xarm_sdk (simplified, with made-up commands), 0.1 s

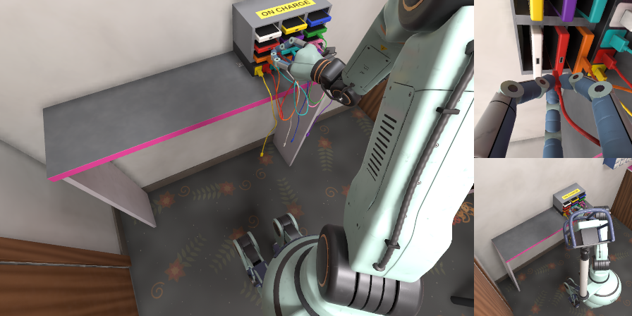R 519 -179 972, 96 21 -20, -27 41 -87, 3, tips 0 -4 145, 8 11 147, -10 6 147. Base. Head -25 62. Camera 40 182 1389, 43 -20 -88, -42 -91 0
arm.set_servo_cartesian([518.8, -178.5, 971.8, -103.1, 26.5, -83.8])
arm.set_gripper_position(20)
arm.move_thumb(0.0, -4.3, 145.3)
arm.move_index(8.3, 10.8, 146.8)
arm.move_middle(-9.6, 5.6, 147.5)
base.move(0.0, 0.0, 0.0)
head.move(-25.0, 61.9)

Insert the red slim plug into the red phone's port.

arm.set_servo_cartesian([525.9, -177.4, 970.8, -102.9, 26.4, -83.7])
arm.set_gripper_position(2)
arm.move_thumb(0.0, 11.1, 135.9)
arm.move_index(-4.7, -5.0, 137.4)
arm.move_middle(-3.9, 0.5, 144.3)
base.move(0.1, 0.0, 0.0)
head.move(-24.9, 61.8)
